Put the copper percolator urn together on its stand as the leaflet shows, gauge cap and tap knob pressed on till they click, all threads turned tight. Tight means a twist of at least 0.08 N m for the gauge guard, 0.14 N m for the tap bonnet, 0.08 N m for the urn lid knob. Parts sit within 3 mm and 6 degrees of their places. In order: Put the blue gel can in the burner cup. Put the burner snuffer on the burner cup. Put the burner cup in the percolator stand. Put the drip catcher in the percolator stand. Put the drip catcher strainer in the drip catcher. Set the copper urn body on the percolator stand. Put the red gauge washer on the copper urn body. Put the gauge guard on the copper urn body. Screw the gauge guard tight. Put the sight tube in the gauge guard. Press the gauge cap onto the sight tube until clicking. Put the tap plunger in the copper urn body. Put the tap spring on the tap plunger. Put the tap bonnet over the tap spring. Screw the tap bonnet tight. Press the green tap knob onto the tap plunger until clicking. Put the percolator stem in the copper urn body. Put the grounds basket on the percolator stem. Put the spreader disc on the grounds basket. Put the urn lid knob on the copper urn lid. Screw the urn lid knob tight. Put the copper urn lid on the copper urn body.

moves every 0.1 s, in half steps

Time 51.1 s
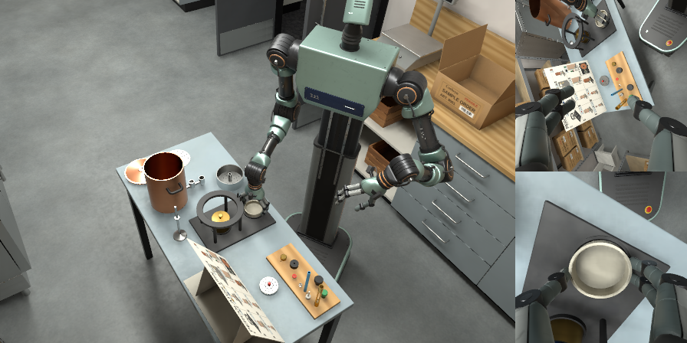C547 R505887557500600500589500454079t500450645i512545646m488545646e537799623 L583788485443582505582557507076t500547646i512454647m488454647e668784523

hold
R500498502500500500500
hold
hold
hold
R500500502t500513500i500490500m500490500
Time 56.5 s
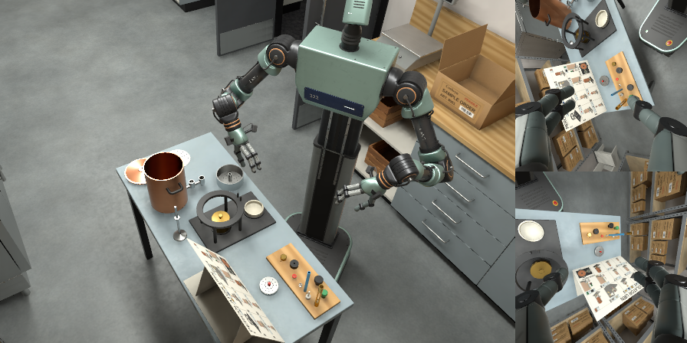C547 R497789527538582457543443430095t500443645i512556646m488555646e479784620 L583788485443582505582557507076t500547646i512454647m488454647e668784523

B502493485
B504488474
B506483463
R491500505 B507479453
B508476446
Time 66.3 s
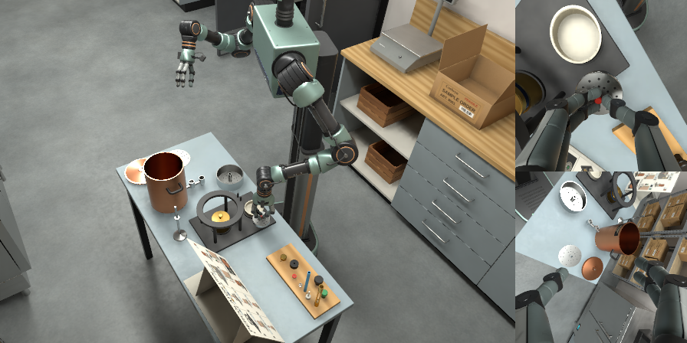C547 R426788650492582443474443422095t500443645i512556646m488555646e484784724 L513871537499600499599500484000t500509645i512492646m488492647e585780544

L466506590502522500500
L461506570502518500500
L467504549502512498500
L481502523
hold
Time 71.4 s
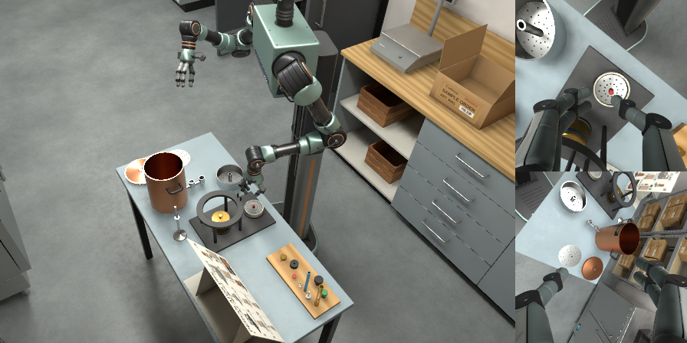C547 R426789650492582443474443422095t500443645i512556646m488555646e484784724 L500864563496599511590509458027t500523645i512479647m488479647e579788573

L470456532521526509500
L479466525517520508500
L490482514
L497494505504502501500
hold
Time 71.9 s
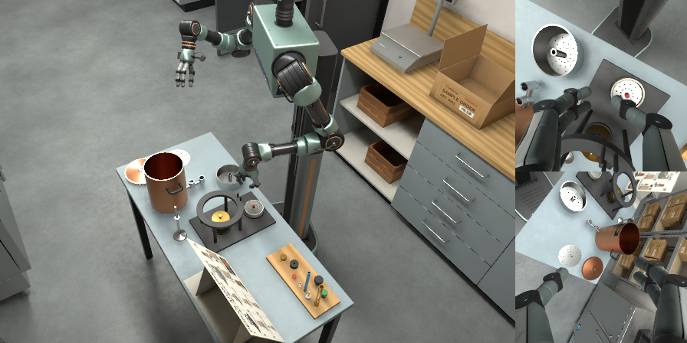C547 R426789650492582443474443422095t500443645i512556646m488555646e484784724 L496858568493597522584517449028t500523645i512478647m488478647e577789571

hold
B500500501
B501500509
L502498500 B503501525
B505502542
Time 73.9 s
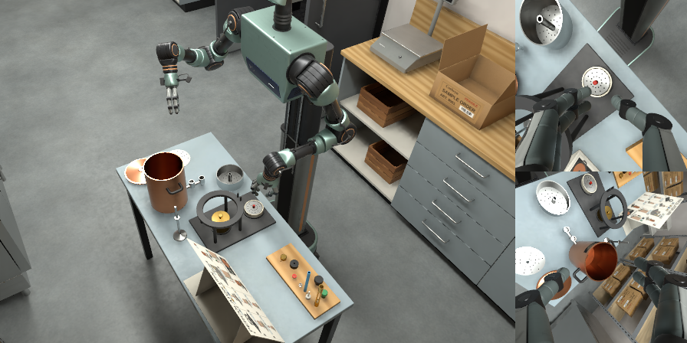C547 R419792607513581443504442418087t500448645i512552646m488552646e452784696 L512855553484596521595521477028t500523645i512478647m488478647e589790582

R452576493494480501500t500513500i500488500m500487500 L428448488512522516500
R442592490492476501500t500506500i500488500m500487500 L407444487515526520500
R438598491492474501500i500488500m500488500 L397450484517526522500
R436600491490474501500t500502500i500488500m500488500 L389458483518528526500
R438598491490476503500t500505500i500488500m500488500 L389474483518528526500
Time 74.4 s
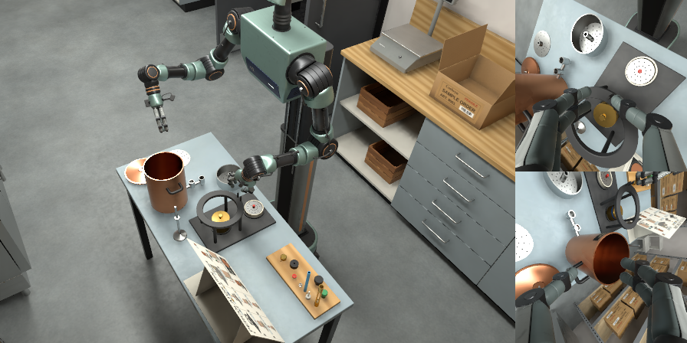C547 R403817605527576441522436427059t500458645i512534646m488533646e453789685 L484843549473588540581543460028t500523645i512478647m488478647e571798569

R442598492490476503500t500511500i500488500m500488500 L389486483516526528500
R449590495490478503500t500512500i500489500m500490500 L397496484514522526500
R453580495490482503500t500512500i500495500m500495500 L407502485512518525500
R459568496492484503500t500505500i500499500m500499500 L407506485510518525500
R465560497494486503500t500504499i500496499m500496499 L397508482510520529500
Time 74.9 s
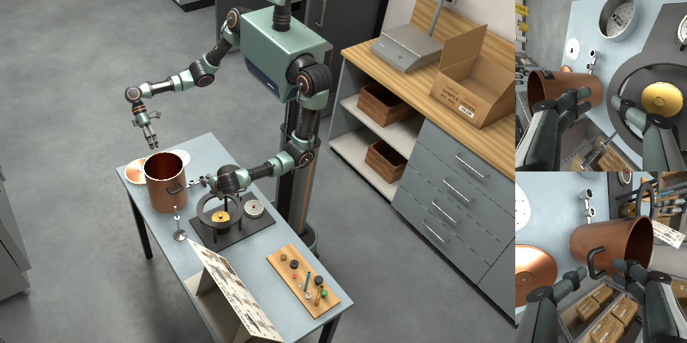C547 R391838603536572440535430437035t500472646i512524647m488523646e443787668 L459843546465576555562563453028t500523645i512478647m488478647e547800557

R475542497496490503500t500502500i500498500m500499500 L390508481512520531500
R490520497t500505500 L394508481510516529500
L405506483508514527500
Rt500503500i500497500m500497500 L421504487506512525500
R505496503500500500500t500507498i500493499m500493499 L444502492505508520500
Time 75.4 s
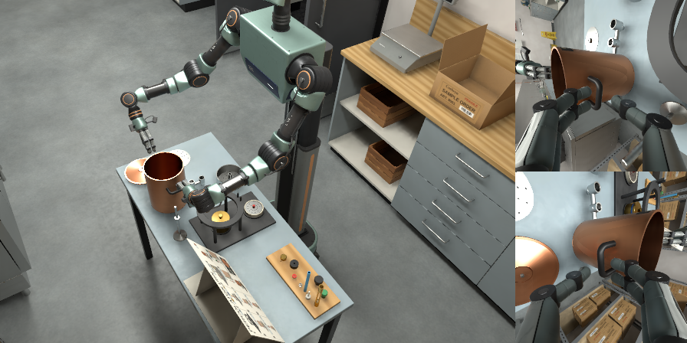C547 R387844602538571441538429440027t500477645i512521646m488521646e438783663 L430845541456559568534581452028t500523645i512478647m488478647e522791544

Rt500501500i500501500m500501500 L471500496501504510500
Ri500502500m500502500
Rt500497501
hold
hold
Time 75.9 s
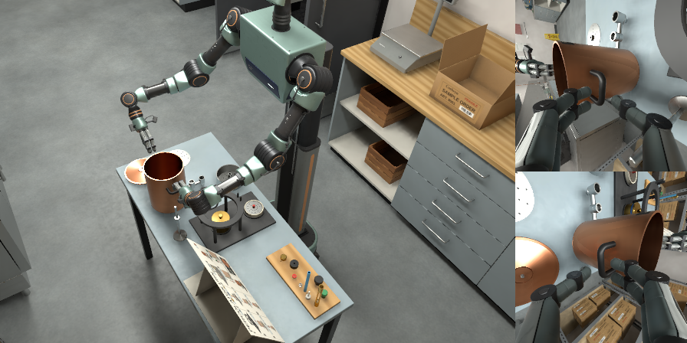C547 R387844602539571441538429440027t500477645i512521646m488521646e438783663 L428845541456557569531582452028t500523645i512478647m488478647e518789542

hold
R504496499
hold
hold
R506500497 L502500502
R511510490 L496510513
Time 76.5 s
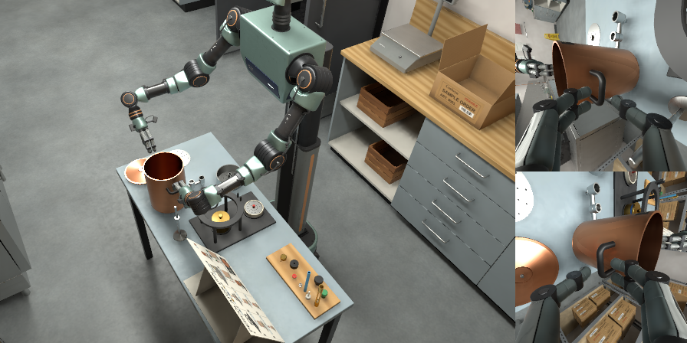C547 R388844602539571441538429440028t500477645i512521646m488521646e438783663 L427845541456557569531582452028t500523645i512478647m488478647e518789542

R518522483 L489518524
R519526477 L486522528
R517524477 L485520524
R510514486 L492510515
hold
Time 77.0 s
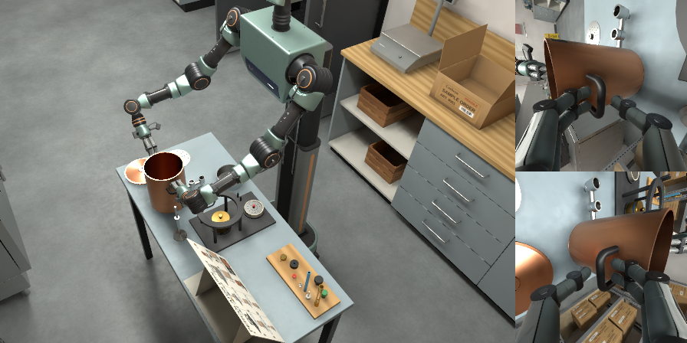C547 R391850597539571441538429441028t500477645i512522646m488521646e440784659 L424850547456557569531582452028t500523645i512478647m488478647e514787544

L504498501
R504496501t500504500i500496500m500497500 Lt500497500i500504500m500504500
Rm500496500 Lt500496500i500505500m500505500
Rt500505500i500496500 Lt500496500i500505500m500505500
Rt500505500i500496500m500496500 Lt500496500i500505500m500505500
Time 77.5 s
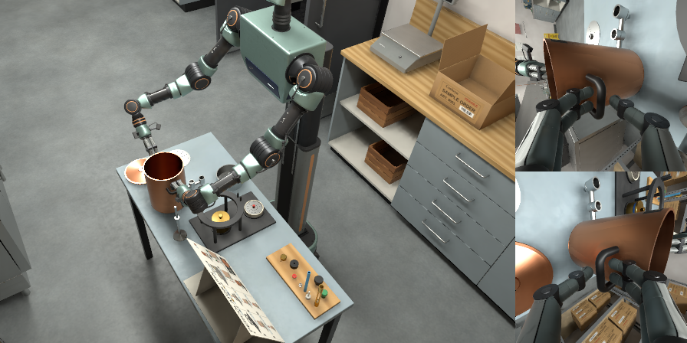C547 R391850597539571441538429440021t500481645i512518646m488518646e440784659 L424850547456557569531582452020t500520645i512482647m488482647e514787544

Rt500504500i500496500m500496500 Lt500496500i500505500m500505500
Rt500505500i500496500m500496500 Lt500496500i500505500m500505500
Rt500504500i500496500m500496500 Lt500496500i500505500m500505500
Rt500504500i500496500m500496500 Lt500496501i500505500m500505500
Rt500505500i500496500m500496500 Lt500496501i500505500m500501500
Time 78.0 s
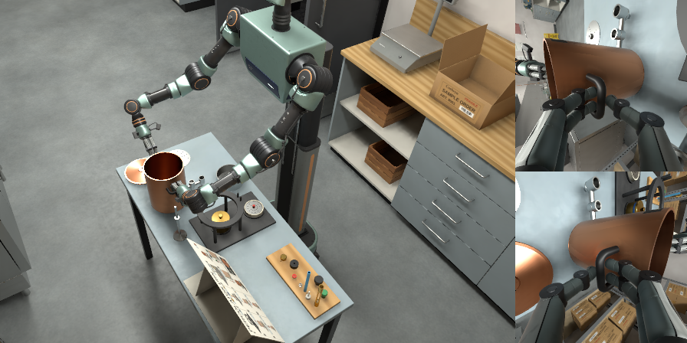C547 R391850597539571441538429440009t500487645i512513646m488513646e440784659 L424850547456557569531582452009t500514645i512488647m488488647e514787544

Rt500499500i500496500m500496500 Lt500496500i500501499
Rt500499500i500495500m500496500 Lt500495498i500505498m500505498
Rt500505498i500497499m500497499 Lt500485492i500513494m500515494
Rt500517493i500489495m500489495 Lt500476486i500521490m500522490
Rt500527486i500482491m500482491 Lt500474484i500524488m500524488
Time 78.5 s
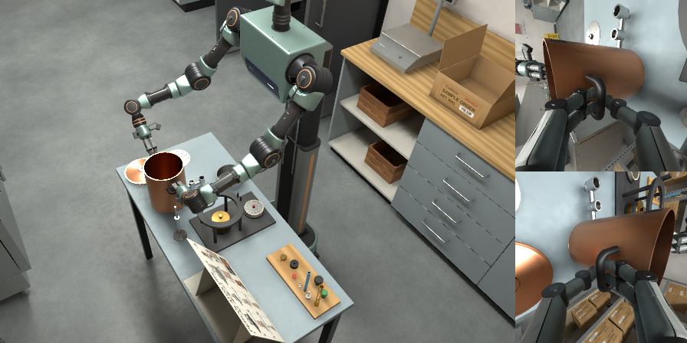C547 R391850597539571441538429440003t500490645i512509646m488510646e440784659 L424851547456557569531582452001t500510644i512491646m488491646e514787544

Rt500528484i500479489m500479489
Ri500478488m500478488 L505492495500500502500t500476486
Rt500523486i500477488m500477488 Lt500481489i500516492m500517492
Rt500518489 L507490493
Rt500517490
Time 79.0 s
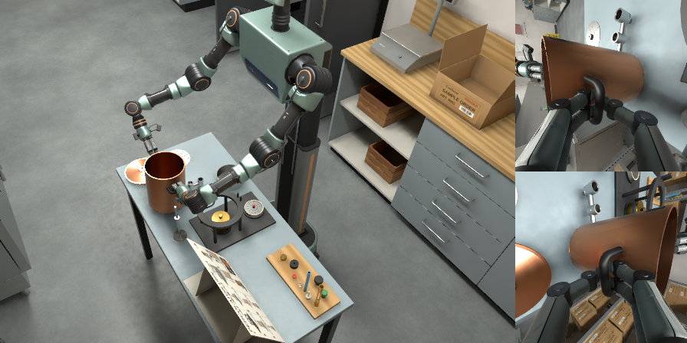C547 R392851596539571441538429441000t500498642i512505645m488506644e441785659 L424851548456557569531582452000t500504642i512497645m488496645e514788545

R497488508 L505488493t500480489i500517491m500518491
R497476508 L505476491
R497460508 L507462491
R497442508 L507444491t500479487i500518490m500519489
R497430508 L507430491
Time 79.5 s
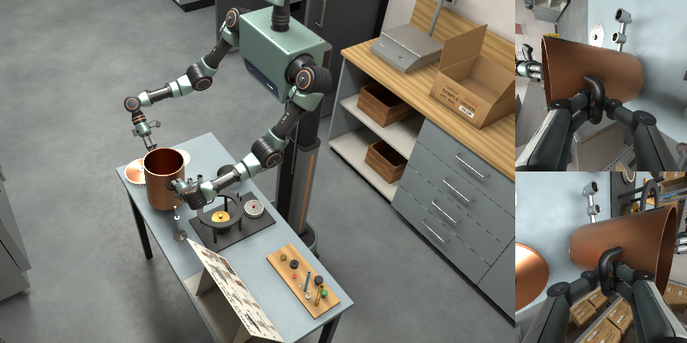C547 R392844596539571441538429440000t500498642i512505645m488505644e442786661 L423844548456557569531582452000t500504643i512497645m488496645e516789546

R497416508 L507414493
R497408510 L507408493
R497402510 L507402491
R497400508 L507402491
R497404508 L507404491
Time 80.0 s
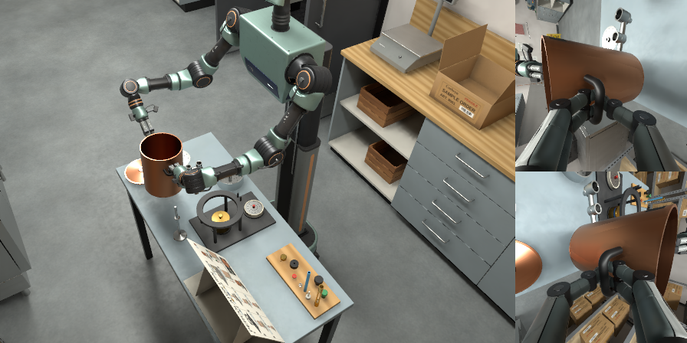C547 R392822596539571441538429440000t500498642i512505645m488505644e442786666 L423822548456557569531582452000t500504643i512497645m488496645e518791549

R499402508 L507402491
R505406509 L513406490
R514416510 L525418492
R536438511 L550440495
R560464512500498500500 L572464496500498500500
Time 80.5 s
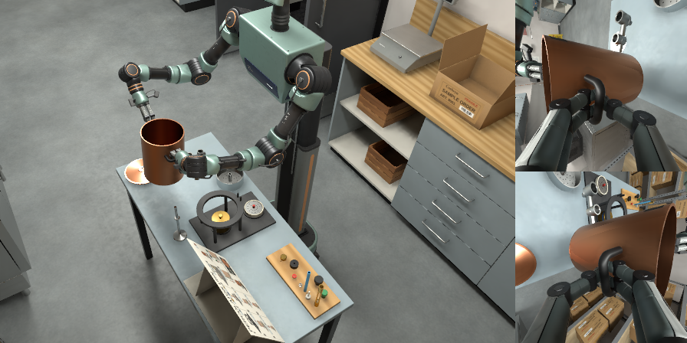C547 R397804596539571441538429441000t500498642i512505645m488505644e440785669 L429804548456557569531582452000t500504643i512497645m488496645e519791549

R578480511 L590480495t500480488i500520490m500520489
R585486512 L598486496
R585490512500498500500i500480489m500480490 L596490496
R578492511t500520487i500482491m500482491 L592492497500498500500
R562494509500498500500 L576492495
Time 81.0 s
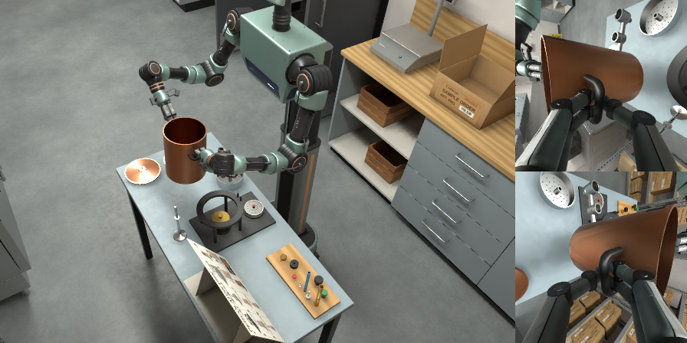C547 R419803597539571441539430441000t500499642i512505645m488506645e453791677 L451803549454558568532582452000t500504643i512497646m488496646e539798549

R546494510 L558492496
R524492511 L534492495
hold
R497492508 L507492495
hold
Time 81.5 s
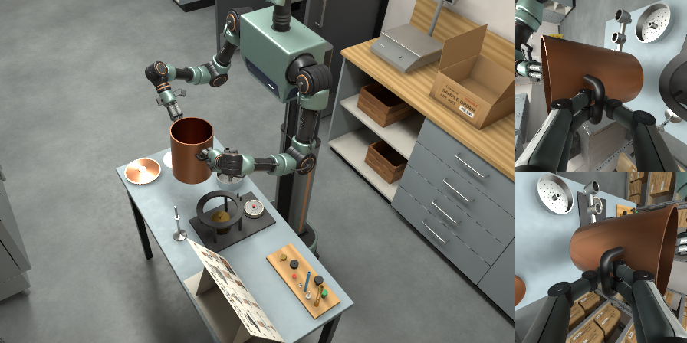C547 R424803597540571442539429441000t500499642i512505645m488506645e458793678 L456803549455557568532582453000t500504643i512497646m488496646e547798547

Li500520488m500522488 B500501500
Ri500481490m500481490 B499508500
B498520500
B496535500
B495546500
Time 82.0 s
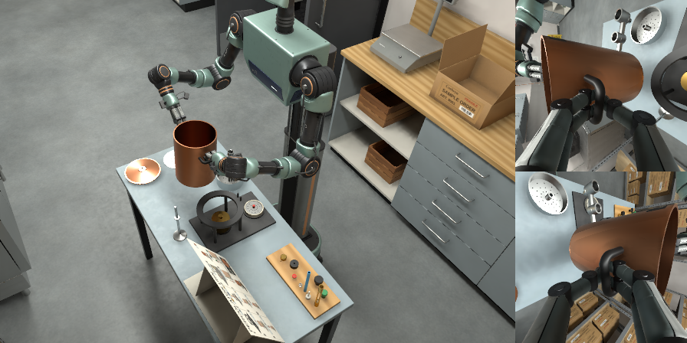C547 R428803593540570441539429442000t500499642i512505645m488506645e463793672 L460803545455558568533582452000t500504643i512497646m488496646e553798541

B494555500
B493559500
B493558500
B494555500
B495547500
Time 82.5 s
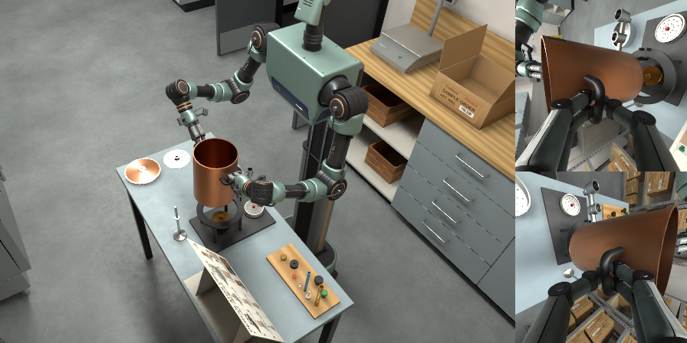C547 R451803565540571442540430441000t500499642i512505645m488506645e482793648 L483803517454557568532582453000t500504643i512497646m488497646e572798517

L500492500500500500500 B496535500
B498520500
hold
hold
hold
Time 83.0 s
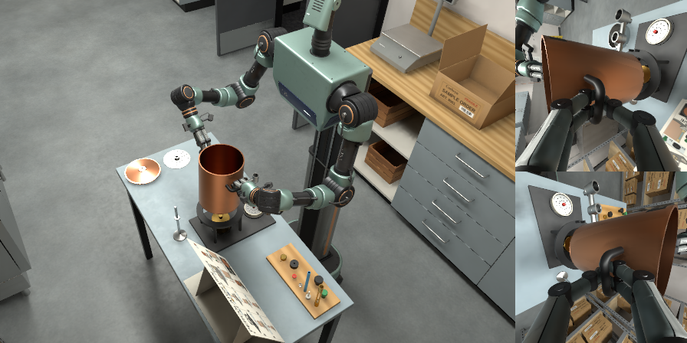C547 R455803560540571442539429441000t500499642i512505645m488506645e488793641 L487803512455557569532582453000t500504643i512497646m488496646e578798509

hold
L513492490
hold
hold
hold
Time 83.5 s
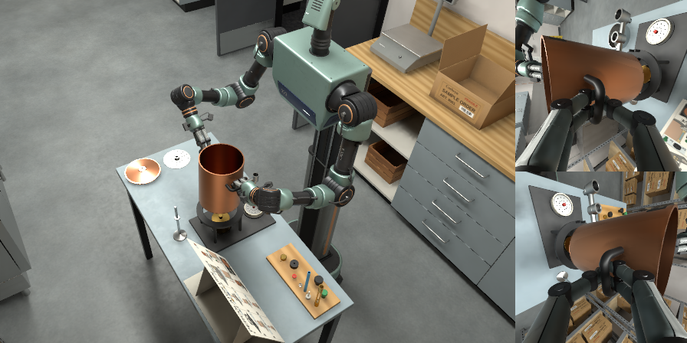C547 R455803559540571442540430441000t500499642i512505645m488506645e488793640 L488803511454557569532582453000t500504643i512497646m488497646e578798509

hold
R501502506500502500500 L496502503500502500500
R501506504500504500500 L496506501500504500500
R501508504 L499506494
R503510504t500520487 L501510494i500518490m500518489
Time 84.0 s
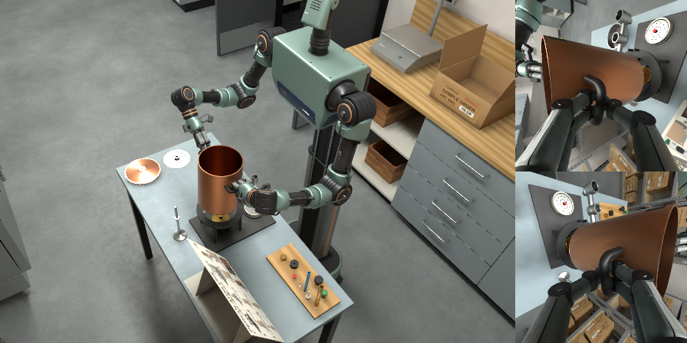C547 R455806560539571441538430440000t500499642i512504645m488505645e490794641 L486806512456557569532582453000t500504643i512499645m488499645e577798510

R503516504i500482490 L501516496t500480488
R501520504 L504520497
R501522504 L504522499
R501522506 L504522499m500519489
R503522506 L504520497
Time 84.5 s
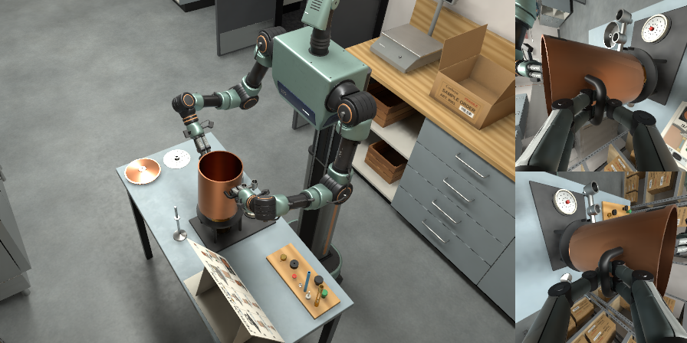C547 R455813560539571441538429440000t500499642i512504645m488504645e493795640 L485814512456557569532582453000t500504643i512499645m488499645e577799512

R503520504 L506520497
R501508504 L506508497
R501498504 L506498497
Lm500519488
Lt500480489
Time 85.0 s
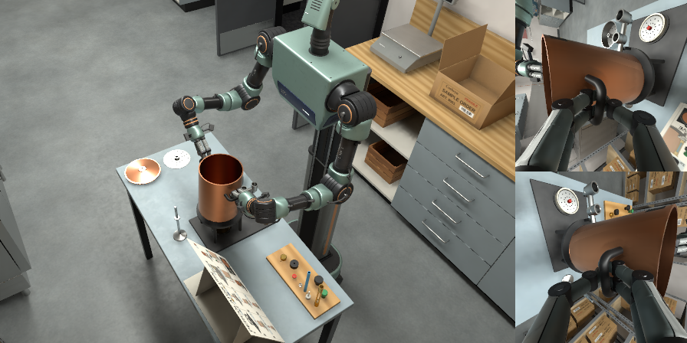C547 R455817560539571441538430440000t500499642i512504645m488504645e494795640 L486817512456557569532582453000t500504643i512499645m488499645e578799513

R503492504
R505494503 L508494497
R509494505 L512496498m500520488
R509498505 L512498498
R505500505 L508498497
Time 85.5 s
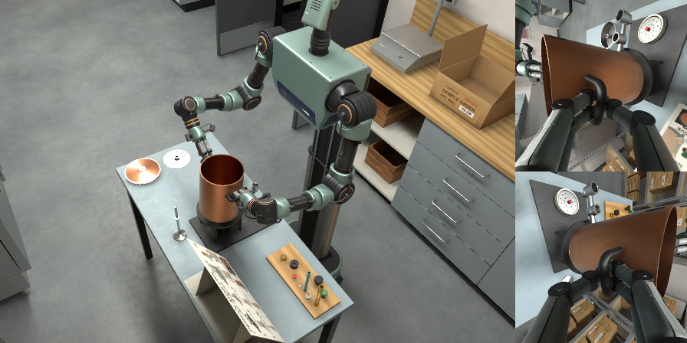C547 R456818560539571441538430440000t500499642i512504645m488504645e496796640 L487818512456557569532582453000t500504644i512499645m488499645e579799513

R501500504 L504498497
R494498503 L499498496
R492498501 L495498495m500520487
R492498501 L495498493
R492498501 L495498495t500479487m500518489
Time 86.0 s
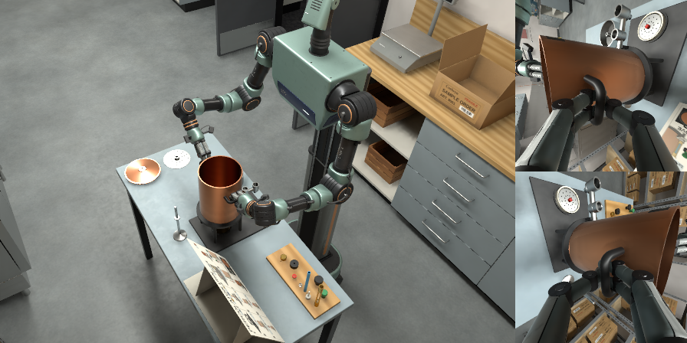C547 R454819559539571441538429440000t500500642i512504645m488504645e495796639 L485819511456557569532582453000t500503643i512499645m488499645e578799512

R492498501 L495498495t500480488m500520488
R494498503 L499500496t500477485m500518490
R496500503 L501502496
L503502495
Rm500482490 Li500519489m500519489
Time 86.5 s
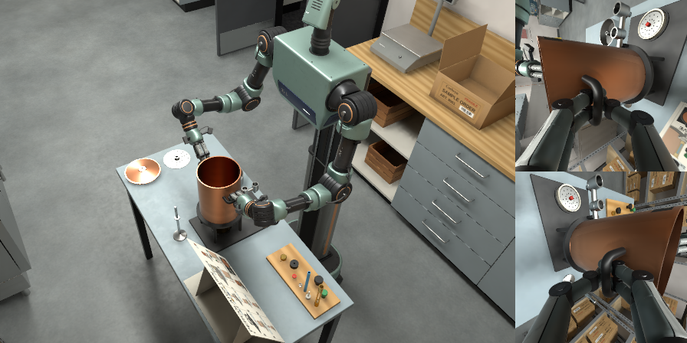C547 R453820559539571441538429440000t500501641i512504645m488504645e494796638 L484820511456557569531582453000t500501643i512499645m488498645e577799512

R500496502
R500496502500502500500
Ri500482490
hold
R502498500 L502498500
hold
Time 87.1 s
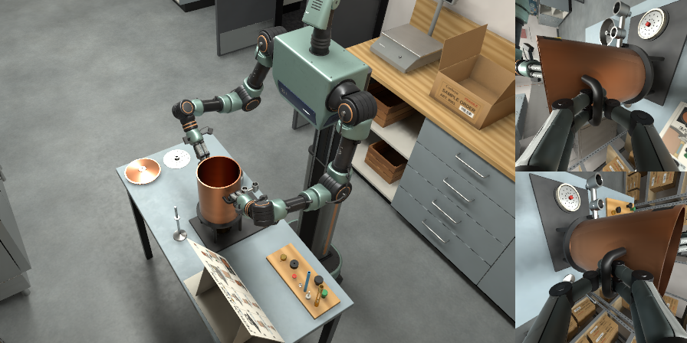C547 R453821559538571441538429440000t500501641i512503645m488504644e495796638 L484820511456557569531582452000t500501643i512499645m488499645e576799513

hold
hold
R502498500 L502498500
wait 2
Rm500483491 Lt500480486i500518489
R502498500t500517488i500484491 L502498500
Rt500517487m500484491 Lt500481486i500517490m500518490
Lm500517490
Rt500516487 Lt500482486i500516490
Rm500485492
Rt500504496i500495497m500495497 Lt500494495i500505497m500505497
Rt500492502i500505502m500505502 Lt500507502i500494502m500494502
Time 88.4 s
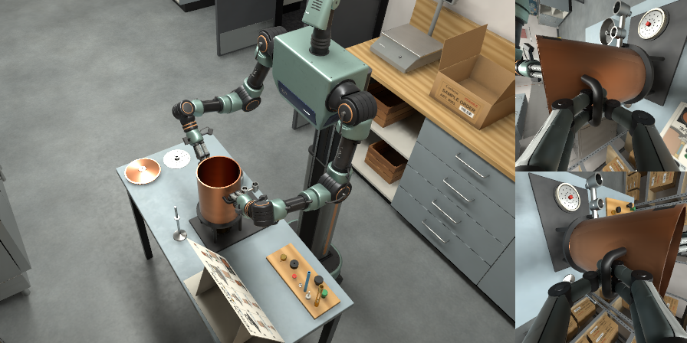C547 R453821558538571441538429440000t500501640i512502644m488503644e495796638 L484820511456557569531582452000t500501641i512500644m488499645e576799513

Rt500482504i500515503m500515503 Lt500516503i500485503m500485503
Rt500476504i500522503m500521503 Lt500524502i500479502m500480502
Ri500518502m500517502 Lt500519502i500480502m500481501
L502498502m500488500
Ri500503500m500503500 Li500495500
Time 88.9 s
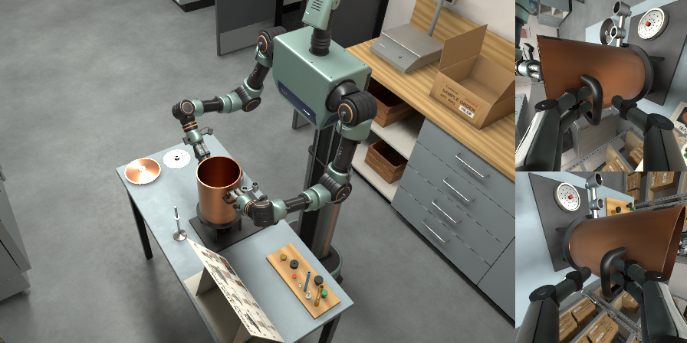C547 R453821558538571441538429440030t500476644i512523647m488523647e495796638 L484820511456557569531582453029t500524644i512478647m488478647e576799513

Rt500499501 Lt500500501m500499500
R499490508 L507492493
R489472522t500501501 L517480475
R482462531t500501500i500499499m500499499 L525472464
R482462531t500501500 L525472464500502500500i500501500
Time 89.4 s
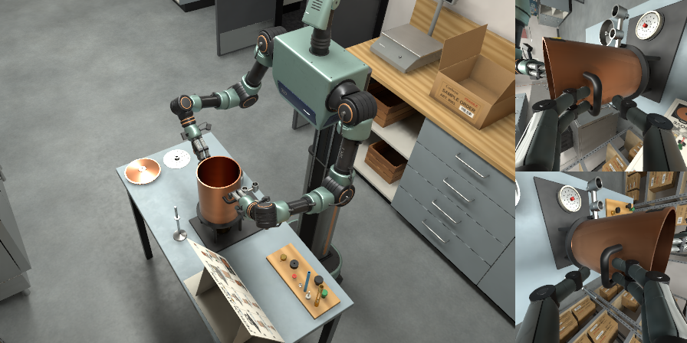C547 R451816562538571441538430440030t500476645i512523647m488523647e491794643 L487817506456557569531582452030t500524645i512477647m488477647e579798507

R487470524t500501500 L518476473t500499500
L510488488m500501499
hold
hold
R502498502
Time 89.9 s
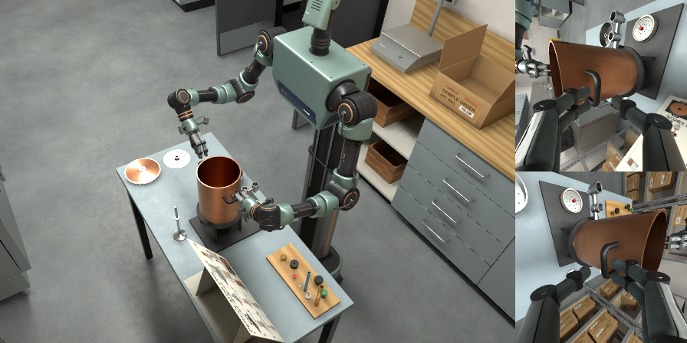C547 R449813565538571441538429440029t500477645i512522646m488522646e488792647 L489814503456557570531582452028t500523645i512478647m488478646e581797503

R506498513502500502500t500499500i500501500m500501500 L507490495497496496500
R515498536505502503500 L516472488495488491500
R530508558509504505500 L531450477490476483500
R549526576513506506500 L544430470484466476500
R560542578515506506500 L550422465482462472500
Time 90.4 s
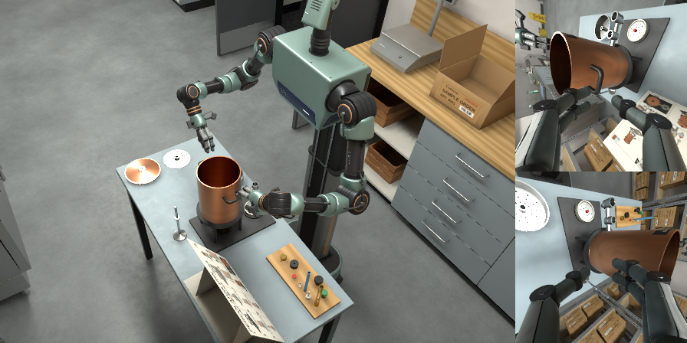C547 R456817579533577445538436433030t500476645i512523646m488523646e492787663 L496803497453570554552571453028t500523645i512478647m488478646e589794496

R563554572515506506500 L549420463484458474500
R557556561515504506500 L541428464487460478500
R547546544513504504500 L532444471490468483500
R528528528 L520466481493480491500
R512512514 L511484492
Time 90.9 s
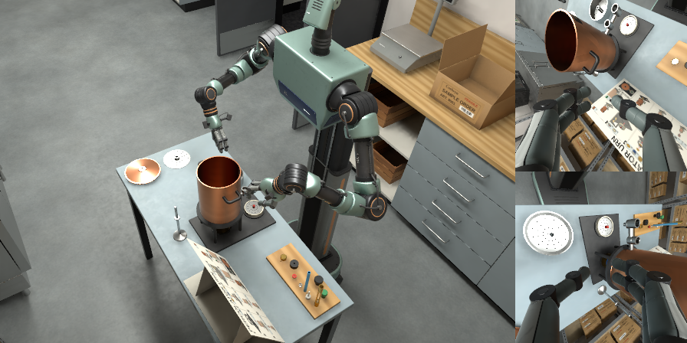C547 R468829591528583452538445426030t500476645i512523646m488523646e502778680 L505788489453582533574557464028t500523645i512478647m488478646e598784480

R505502505502500500500 L504494499
hold
hold
B500501500
B498506502
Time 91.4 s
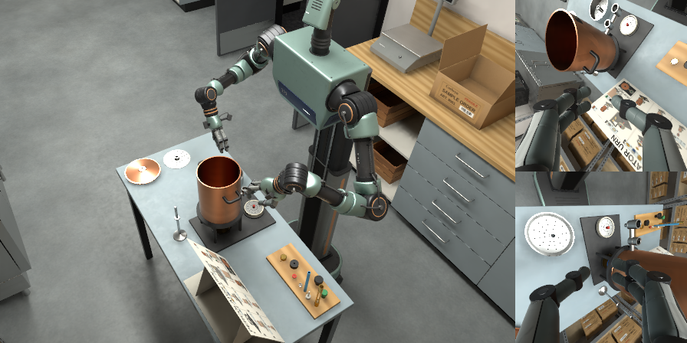C547 R468829591528583453538445426030t500476645i512523646m488523646e502777680 L505788489453582533574557464028t500523645i512478647m488478646e599783479

B496513505
B494520507
B492527509
R507496495 B489534512
B487540514
